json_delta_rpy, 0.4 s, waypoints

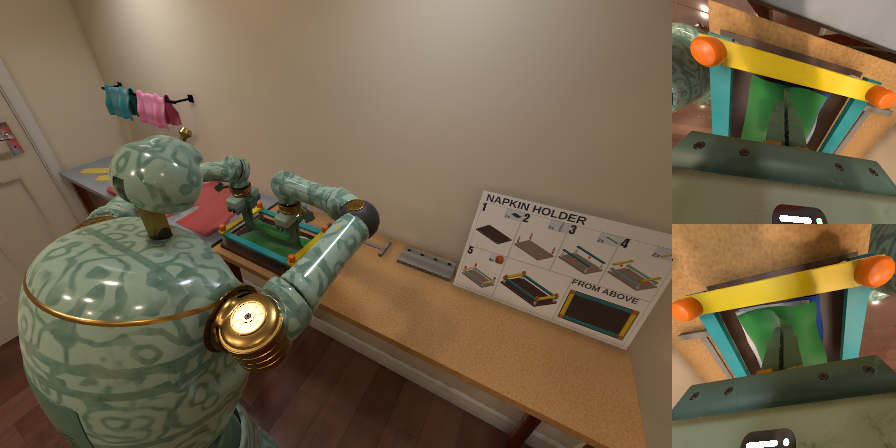R 533 2 78, 7 0 -100, -100 -1 -7, 2. L 530 203 80, 7 0 -100, 100 1 7, 2. Base. Camera -79 -517 687, 71 42 -57, 51 -86 0

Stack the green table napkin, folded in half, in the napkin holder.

{"right": {"position": {"x": -5.7, "y": -0.6, "z": -4.3}, "rotation": {"roll": 0.3, "pitch": -0.3, "yaw": 0.0}, "grip": 0.03}, "left": {"position": {"x": -6.2, "y": -0.2, "z": -3.8}, "rotation": {"roll": 0.1, "pitch": 0.0, "yaw": -0.1}}, "base": {"forward": 0.0, "left": 0.1, "turn_left": 0.0}}
